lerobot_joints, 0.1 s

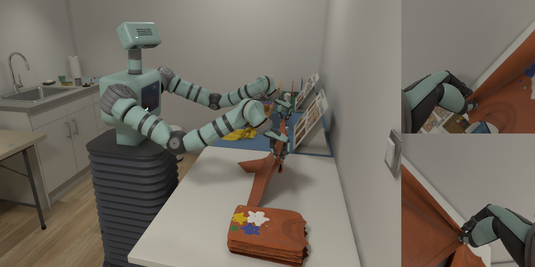R joints 62 18 -1 67 42 -98 42, 690 -218 221, 6 -1 -100, 100 -1 6, 0, tips 13 28 105, 18 41 105, 2 41 105. L joints 63 21 -5 64 46 -95 41, 695 219 221, 6 0 -100, -100 1 -6, 0, tips 13 -28 105, 18 -41 105, 4 -38 106. Torso joints 278. Base. Camera 707 -1239 690, -27 90 -35, 96 28 -3
{"right_j1.pos": 61.8, "right_j2.pos": 18.3, "right_j3.pos": -1.4, "right_j4.pos": 66.5, "right_j5.pos": 42.3, "right_j6.pos": -97.6, "right_j7.pos": 41.6, "right_grip.pos": 0, "right_thumb_x.pos": 13.0, "right_thumb_y.pos": 28.5, "right_thumb_z.pos": 104.9, "right_index_x.pos": 17.9, "right_index_y.pos": 41.0, "right_index_z.pos": 105.1, "right_middle_x.pos": 1.6, "right_middle_y.pos": 41.0, "right_middle_z.pos": 104.7, "left_j1.pos": 63.1, "left_j2.pos": 21.2, "left_j3.pos": -5.3, "left_j4.pos": 64.0, "left_j5.pos": 46.4, "left_j6.pos": -94.9, "left_j7.pos": 41.2, "left_grip.pos": 0, "left_thumb_x.pos": 12.7, "left_thumb_y.pos": -27.7, "left_thumb_z.pos": 104.6, "left_index_x.pos": 17.8, "left_index_y.pos": -40.8, "left_index_z.pos": 105.1, "left_middle_x.pos": 3.6, "left_middle_y.pos": -38.3, "left_middle_z.pos": 105.6, "t1.pos": 278.3, "forward.pos": 0.0, "left.pos": 0.0, "turn_left.pos": 0.0}

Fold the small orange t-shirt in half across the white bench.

{"right_j1.pos": 61.2, "right_j2.pos": 17.3, "right_j3.pos": -1.1, "right_j4.pos": 62.8, "right_j5.pos": 40.5, "right_j6.pos": -93.9, "right_j7.pos": 39.4, "right_grip.pos": 0, "right_thumb_x.pos": 16.9, "right_thumb_y.pos": 60.3, "right_thumb_z.pos": 89.3, "right_index_x.pos": 14.9, "right_index_y.pos": 20.7, "right_index_z.pos": 94.0, "right_middle_x.pos": 4.4, "right_middle_y.pos": 32.3, "right_middle_z.pos": 99.6, "left_j1.pos": 62.3, "left_j2.pos": 19.9, "left_j3.pos": -5.0, "left_j4.pos": 60.5, "left_j5.pos": 44.0, "left_j6.pos": -91.2, "left_j7.pos": 38.7, "left_grip.pos": 0, "left_thumb_x.pos": 16.5, "left_thumb_y.pos": -58.0, "left_thumb_z.pos": 89.9, "left_index_x.pos": 15.2, "left_index_y.pos": -21.0, "left_index_z.pos": 94.1, "left_middle_x.pos": 5.2, "left_middle_y.pos": -28.4, "left_middle_z.pos": 98.7, "t1.pos": 303.9, "forward.pos": 0.0, "left.pos": 0.0, "turn_left.pos": 0.0}
